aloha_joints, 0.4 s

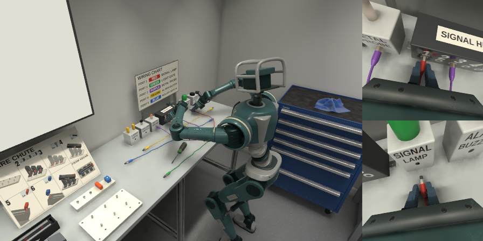R joints 103 45 -120 99 -123 49 72, 601 -229 880, 63 1 -78, 0 -100 -1, 21. L joints 79 20 -81 83 -135 76 66, 629 60 904, 62 0 -79, 1 -100 1, 13. Torso joints 329. Base. Camera -317 1163 1774, 51 -69 -52, -80 -60 0
[1.377, 0.346, -1.413, 1.452, -2.360, 1.333, 1.149, 0.12, 1.802, 0.783, -2.086, 1.731, -2.143, 0.856, 1.252, 0.19, 0.329, 0.000, 0.000, 0.000]

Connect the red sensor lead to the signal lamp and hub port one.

[1.375, 0.344, -1.414, 1.443, -2.366, 1.320, 1.144, 0.00, 1.786, 0.781, -2.086, 1.722, -2.148, 0.843, 1.255, 0.00, 0.329, 0.000, 0.000, 0.000]
